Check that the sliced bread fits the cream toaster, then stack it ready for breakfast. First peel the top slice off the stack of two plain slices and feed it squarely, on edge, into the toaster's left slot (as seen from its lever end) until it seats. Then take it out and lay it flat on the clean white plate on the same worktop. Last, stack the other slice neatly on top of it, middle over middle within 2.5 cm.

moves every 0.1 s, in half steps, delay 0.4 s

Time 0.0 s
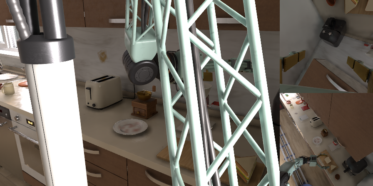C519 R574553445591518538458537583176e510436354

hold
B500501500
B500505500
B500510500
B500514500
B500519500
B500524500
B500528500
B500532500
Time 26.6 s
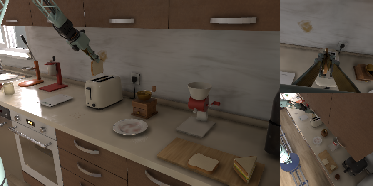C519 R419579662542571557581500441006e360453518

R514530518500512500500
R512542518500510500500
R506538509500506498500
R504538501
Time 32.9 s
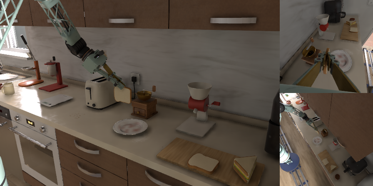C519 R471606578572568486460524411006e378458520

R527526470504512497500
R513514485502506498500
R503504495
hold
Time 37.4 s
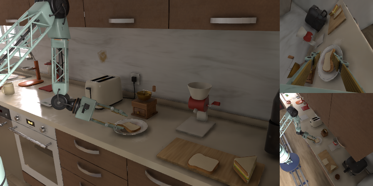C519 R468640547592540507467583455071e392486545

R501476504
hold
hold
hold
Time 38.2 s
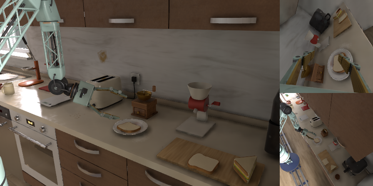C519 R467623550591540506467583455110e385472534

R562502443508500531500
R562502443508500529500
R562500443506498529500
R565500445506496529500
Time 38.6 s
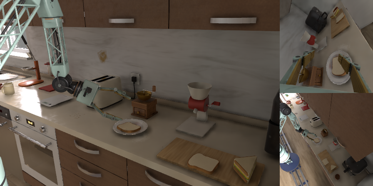C519 R475624543586551506456579457110e394463518

R564500443505496527500
R564502443505494526500
R564500443505494524500
R568500440503492524503
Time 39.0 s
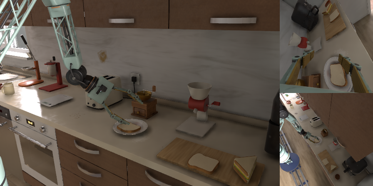C519 R489625530574567509441570461113e404454496

R572502439503490524503
R573500435501490524500
R573500435500488522500
R573502437498484521500
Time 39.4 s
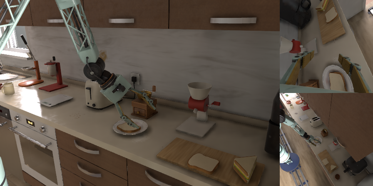C519 R503625518560579513430560460113e412451477

R579502434496482521500
R581498435494482520500
R580502431490480520500
R580504429487478519503
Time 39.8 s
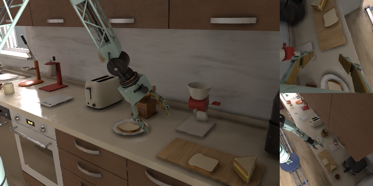C519 R518626504543588518425546453116e423453462

R580504429485478519500
R580504429483478520500
R580508431481478518500
R577516434481480516500
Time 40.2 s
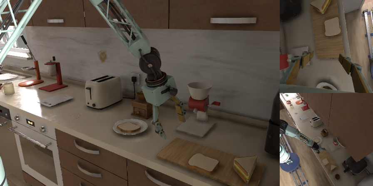C519 R536626488525595517427530439116e438461453

R563536447482484512500
R546556463485488507500
R525560483490494502500
R507548497
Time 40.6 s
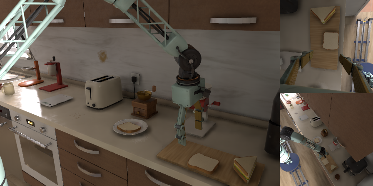C519 R553627472506599509436511424119e455476448

R499526504497500496500
R497510507
hold
hold
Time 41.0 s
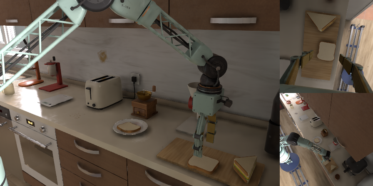C519 R562637464498600501442500419119e465489449

hold
hold
R500516500500502500503
R502534498
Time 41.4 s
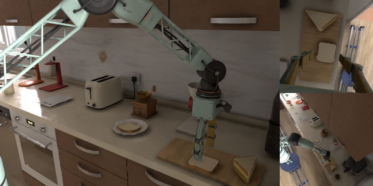C519 R562639465500600500442500419119e465489449

R502546498500504500500
R500542498500504500490
R500534500
R500526500500500498477
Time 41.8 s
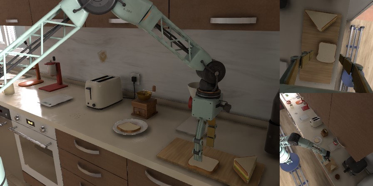C519 R562641465500600500441500419121e467490450

hold
R500500500502500498484
R500494500
R500496500500500500500
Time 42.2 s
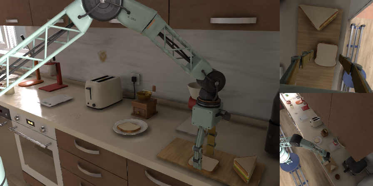C519 R562650465499600500439499420108e469494450

R500498500500500500497
R500500500
hold
R500502500500500502493
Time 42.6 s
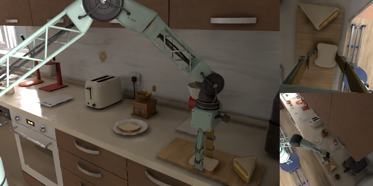C519 R562650465501600500439501420087e469494450

hold
hold
R500502500
R500502500500500498494
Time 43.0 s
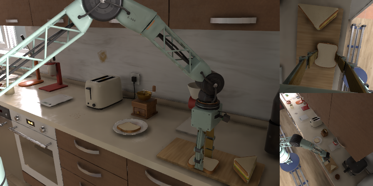C519 R562650465500600500439501420081e469494450

R500504500
R500506500500500500494
hold
R500506500
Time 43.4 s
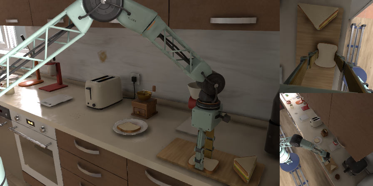C519 R562650464500600500439500420075e469494450

R500506500
R500506500500500500494
hold
hold
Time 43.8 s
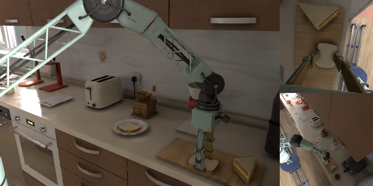C519 R562651464500600500439500420068e470494450

R500502502500500500497
hold
hold
hold
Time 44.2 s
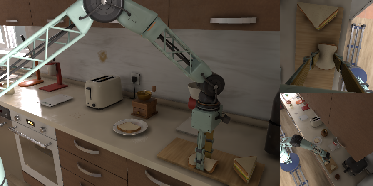C519 R562652464500600500439500420063e470495450

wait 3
R500484500
R500464500
R500442500
R495436505
